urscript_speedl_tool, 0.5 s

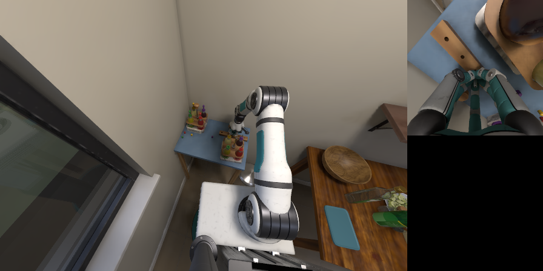R 243 889 610, 0 100 0, -95 0 31, 4, tips 0 -8 146, 9 -3 146, 6 8 146, -6 9 146, -9 -3 146. Base. Camera 945, 0 83 55, 100 0 0

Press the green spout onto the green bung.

speedl(in_tool([0.055, 0.005, -0.201, 0.00, -0.01, -0.02]), a=5)
rq_move(255)
set_thumb([0.000, 0.007, -0.004])
set_index([-0.012, 0.004, -0.008])
set_middle([-0.008, -0.010, -0.008])
set_ring([0.008, -0.010, -0.008])
set_little([0.011, 0.004, -0.008])
set_base([0.000, 0.000, 0.000])
